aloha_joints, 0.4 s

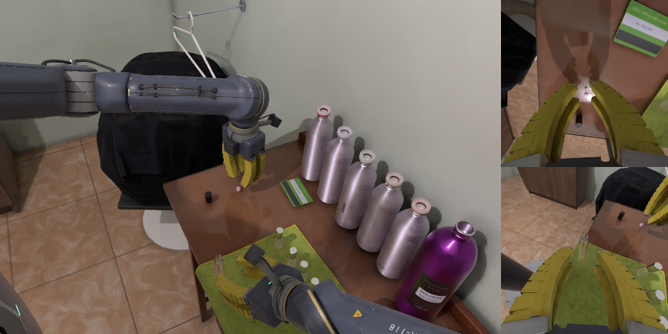R joints 73 41 -125 116 -134 0 -173, 395 -32 70, 0 84 -55, 100 0 0, 39. L joints 53 26 -66 83 93 -111 85, 617 158 35, 0 0 -100, -2 -100 0, 22. Camera 128 -319 756, 52 48 -71, 69 -72 2
[0.921, 0.452, -1.157, 1.456, 1.617, -1.933, 1.480, 0.20, 1.273, 0.718, -2.183, 2.022, -2.342, 0.008, -3.024, 0.35]

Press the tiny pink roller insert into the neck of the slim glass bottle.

[0.901, 0.446, -1.157, 1.443, 1.587, -1.908, 1.460, 0.19, 1.216, 0.696, -2.128, 2.006, -2.369, 0.051, -3.031, 0.34]
